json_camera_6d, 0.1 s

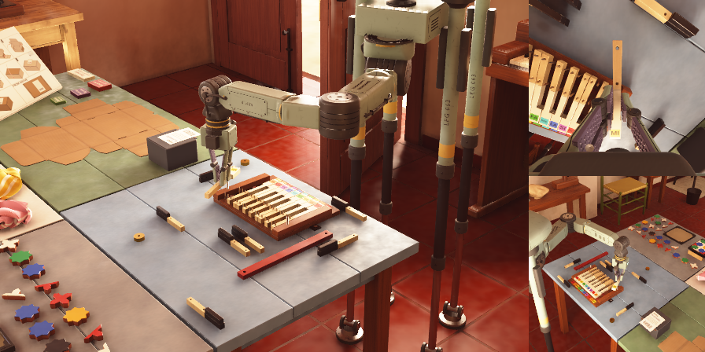R -118 1 2037, 2 90 44, -91 -16 37, 12. Base. Camera 999, -3 -89 -45
{"arm": {"position": [-0.118, 0.001, 2.037], "rotation": [-0.406, 0.412, -0.816, -0.914, -0.161, 0.374], "gripper": 0.012}, "base": [0.000, 0.000, 0.000]}

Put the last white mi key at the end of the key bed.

{"arm": {"position": [-0.073, -0.015, 2.071], "rotation": [-0.675, 0.351, -0.649, -0.737, -0.284, 0.613], "gripper": 0.000}, "base": [0.000, 0.000, 0.000]}
